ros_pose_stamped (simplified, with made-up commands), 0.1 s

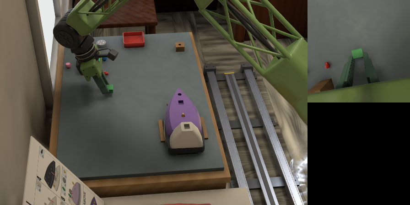R 892 5 36, -28 -19 -94, -60 80 2, 24. Base. Camera 70 962 1054, 42 -63 -65, -83 -55 0
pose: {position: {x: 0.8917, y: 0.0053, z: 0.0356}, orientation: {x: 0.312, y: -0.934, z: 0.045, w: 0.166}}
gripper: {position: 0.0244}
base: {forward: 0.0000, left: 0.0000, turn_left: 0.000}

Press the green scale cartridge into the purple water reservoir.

pose: {position: {x: 0.8779, y: 0.0077, z: 0.0731}, orientation: {x: 0.365, y: -0.916, z: -0.006, w: 0.167}}
gripper: {position: 0.0154}
base: {forward: -0.0001, left: 0.0001, turn_left: 0.000}
